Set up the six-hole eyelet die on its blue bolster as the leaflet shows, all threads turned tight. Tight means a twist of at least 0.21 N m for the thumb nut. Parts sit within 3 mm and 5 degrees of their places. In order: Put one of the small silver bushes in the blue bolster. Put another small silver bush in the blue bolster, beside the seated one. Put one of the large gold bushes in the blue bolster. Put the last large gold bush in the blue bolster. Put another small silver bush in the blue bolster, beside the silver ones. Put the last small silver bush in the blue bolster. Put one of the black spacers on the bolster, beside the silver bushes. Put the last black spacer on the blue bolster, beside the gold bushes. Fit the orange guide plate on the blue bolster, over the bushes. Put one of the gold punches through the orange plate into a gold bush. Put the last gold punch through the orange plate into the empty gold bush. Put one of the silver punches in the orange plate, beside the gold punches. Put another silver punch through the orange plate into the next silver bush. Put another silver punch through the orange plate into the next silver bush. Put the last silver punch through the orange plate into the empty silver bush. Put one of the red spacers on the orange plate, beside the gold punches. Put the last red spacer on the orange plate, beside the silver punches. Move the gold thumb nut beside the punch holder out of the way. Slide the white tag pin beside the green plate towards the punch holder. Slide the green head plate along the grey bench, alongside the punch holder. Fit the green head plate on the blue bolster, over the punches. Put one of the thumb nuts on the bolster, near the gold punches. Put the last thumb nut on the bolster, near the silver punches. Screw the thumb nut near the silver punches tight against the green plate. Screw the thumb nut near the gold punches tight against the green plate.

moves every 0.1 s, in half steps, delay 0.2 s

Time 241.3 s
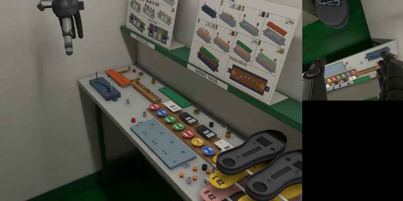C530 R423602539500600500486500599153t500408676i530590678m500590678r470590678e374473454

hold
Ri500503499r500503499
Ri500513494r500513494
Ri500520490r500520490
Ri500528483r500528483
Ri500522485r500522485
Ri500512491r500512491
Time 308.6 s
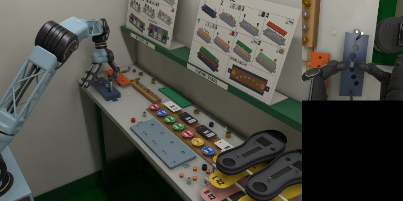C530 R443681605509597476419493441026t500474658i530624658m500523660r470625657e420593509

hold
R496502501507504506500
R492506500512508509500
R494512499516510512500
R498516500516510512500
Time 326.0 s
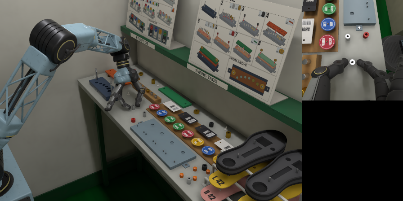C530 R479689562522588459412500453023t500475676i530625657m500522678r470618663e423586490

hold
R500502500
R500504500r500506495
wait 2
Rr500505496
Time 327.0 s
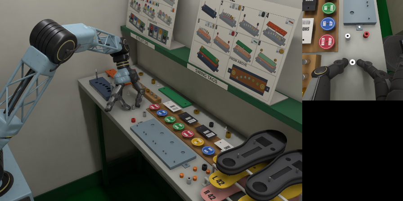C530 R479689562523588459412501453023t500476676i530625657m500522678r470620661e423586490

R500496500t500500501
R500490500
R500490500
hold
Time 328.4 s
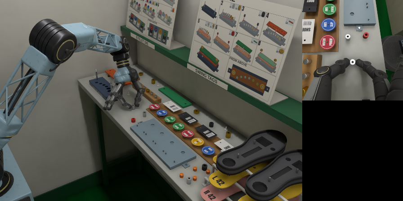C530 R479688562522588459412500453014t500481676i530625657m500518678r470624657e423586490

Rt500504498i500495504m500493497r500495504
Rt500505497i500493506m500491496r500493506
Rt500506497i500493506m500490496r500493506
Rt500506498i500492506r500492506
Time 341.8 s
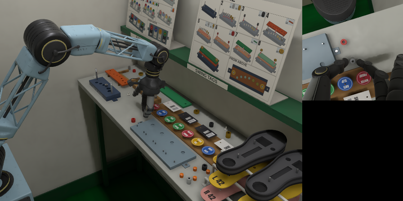C530 R494687545482598499478497597022t500476676i530623659m500522678r470624657e423581475

hold
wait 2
Rt500504500m500496500
Rt500505500m500495500
Rt500505500m500495500
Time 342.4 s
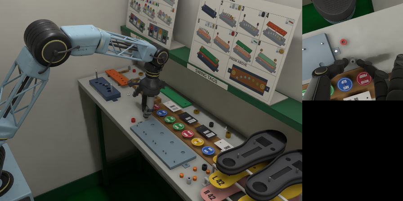C530 R494687545482598499478497597022t500476676i530623659m500522678r470624657e423581475

Rt500505500m500494500
Rt500505500m500494500
Rt500501500m500497499
Rt500504498i500499500m500493497r500496503
Rt500505497i500494505m500491495r500493506
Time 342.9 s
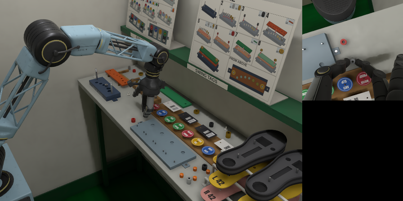C530 R494687545482598499478497597012t500482676i530623659m500516679r470624657e423581475

Ri500491507m500491496r500493506
Rt500507498i500493506m500490497r500492506
Ri500495504r500492506
Ri500497502r500492506
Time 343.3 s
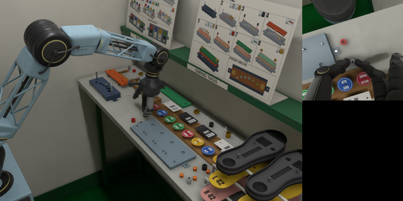C530 R494687545482598499478497597011t500482676i530613667m500515678r470618663e423581475

Rm500490496r500492505
Rr500492505
Rr500492505
R500498500i500501499r500492505
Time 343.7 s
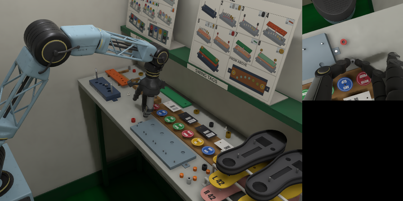C530 R494687545482598499478497597010t500482676i530607671m500515679r470608670e423581475

R500496500
R500492500
R498490500r500499500
R498488502
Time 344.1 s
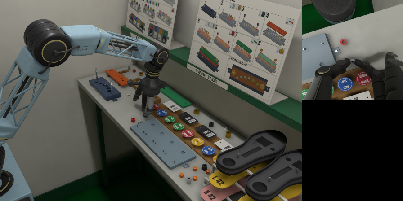C530 R494687545482598499478497597010t500482676i530603673m500515678r470600675e423581475

R497488504
R492482511500502500500r500498501
R481472523500504498500
R465458540501508496500
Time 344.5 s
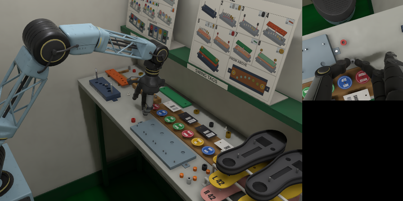C530 R494685546482598499478497598010t500482676i530603674m500515678r470599675e422581475

R449448557501512496500
R438440573501518494500
R431438584502522492500
R426442591500524492500
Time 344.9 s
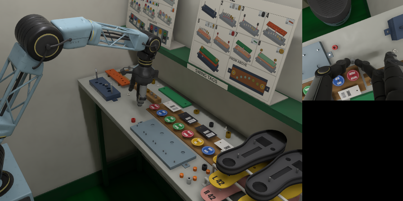C530 R486676555485599501485497599010t500482676i530603674m500515678r470597676e417578477

R423450594500526492500
R423456596502528492500
R422458598502530490500
R422460598500530490500
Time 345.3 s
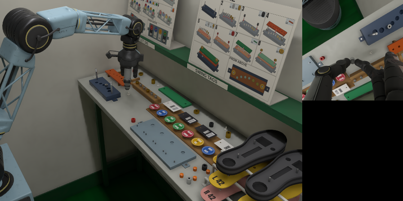C530 R472665573491600503503497600010t500482676i530603674m500515678r470597676e407574483

R422462600500530492500
R420474598500528492500
R418496597500528492500
R421530584497526493500e487514550
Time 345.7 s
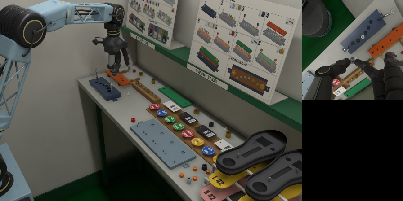C530 R456657594499600504524497597010t500482676i530603674m500515678r470597676e400573491

R434570562499522494500e491516543
R451592537499518494500e493512533
R461592522499514496500
R475574513500508498500
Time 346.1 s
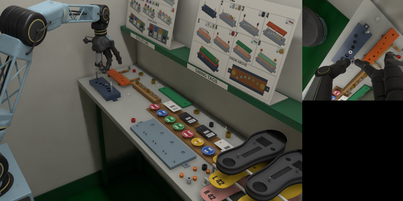C530 R442665609504600501540497591010t500482676i530603674m500515678r470597676e397576501

R489554504
R496530499
R500512498
hold
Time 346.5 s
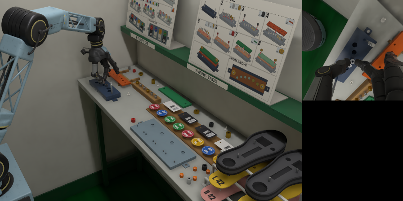C530 R437679611506600500545497589010t500482676i530602674m500515678r470597676e396578506

hold
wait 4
R502498498
R505498497
R505498497
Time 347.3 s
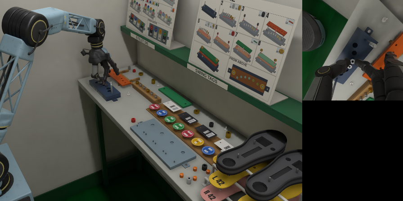C530 R437680611506600501545497589010t500482676i530602674m500515678r470597676e396578506

R502500498
hold
hold
hold
hold
